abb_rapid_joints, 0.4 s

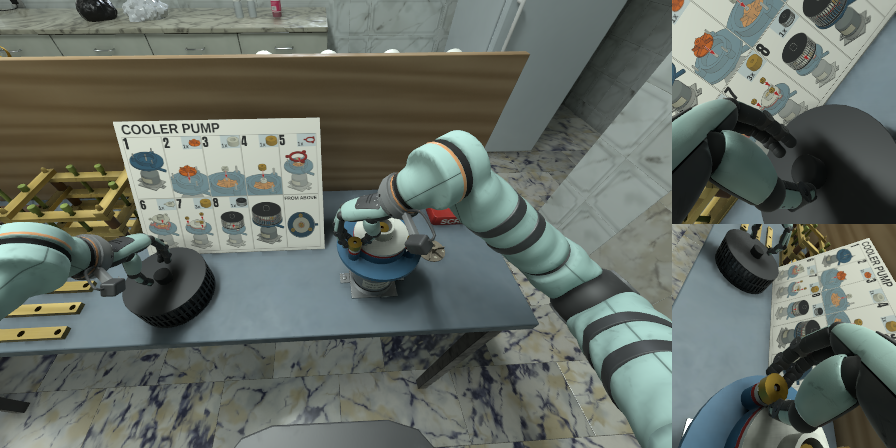R joints 54 37 -30 121 -149 106 155, 431 -49 176, -1 0 -100, 46 89 0, 13, tips 4 27 102, 22 53 105, 5 53 104. L joints 12 69 -6 127 76 -81 56, 437 327 99, 0 -1 -100, -99 16 0, 36, tips 13 -15 105, 20 -63 106, 5 -63 105. Torso joints 230. Base. Head -2 41. Camera 151 -2 551, 65 -3 -76, -4 -100 1
T_ROB_R: MoveAbsJ [54.4,37.1,-30.3,121.0,-149.2,106.2,155.1], vmax, fine, tool0;
T_ROB_R: g_MoveTo 13.2;
T_ROB_R: Set_thumb [4.0,27.3,102.4];
T_ROB_R: Set_index [21.8,52.9,104.9];
T_ROB_R: Set_middle [5.3,53.2,104.3];
T_ROB_L: MoveAbsJ [11.7,69.0,-5.9,126.9,75.6,-81.3,56.0], vmax, fine, tool0;
T_ROB_L: g_MoveTo 35.7;
T_ROB_L: Set_thumb [12.6,-15.0,104.8];
T_ROB_L: Set_index [20.1,-63.3,105.6];
T_ROB_L: Set_middle [5.3,-63.4,104.8];
Set_torso [230.4];
Set_base [0.0,0.0,0.0];
Set_head [-2.3,41.1];

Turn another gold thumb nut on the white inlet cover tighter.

T_ROB_R: MoveAbsJ [54.7,37.1,-30.4,121.2,-149.6,106.6,155.6], vmax, fine, tool0;
T_ROB_R: g_MoveTo 20.8;
T_ROB_R: Set_thumb [5.4,22.2,103.5];
T_ROB_R: Set_index [21.8,55.6,105.1];
T_ROB_R: Set_middle [5.5,56.5,104.5];
T_ROB_L: MoveAbsJ [11.7,69.0,-6.0,126.8,75.6,-81.3,56.0], vmax, fine, tool0;
T_ROB_L: Set_thumb [12.6,-15.1,104.8];
T_ROB_L: Set_index [20.1,-63.2,105.6];
T_ROB_L: Set_middle [5.3,-64.0,104.6];
